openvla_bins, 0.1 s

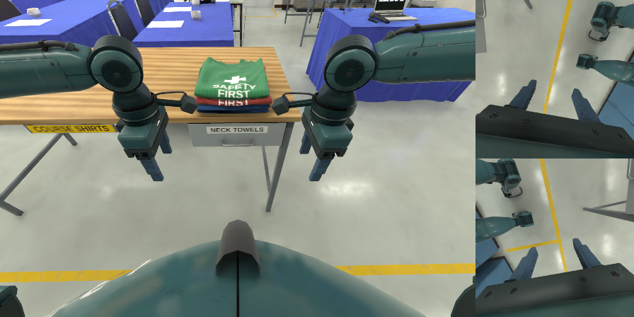R 160 7 424, 1 68 73, -3 -73 68, 69. L -168 7 425, 0 67 74, 1 74 -67, 70. Base. Head 0 48. Camera 1223, 0 -67 -74

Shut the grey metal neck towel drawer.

done
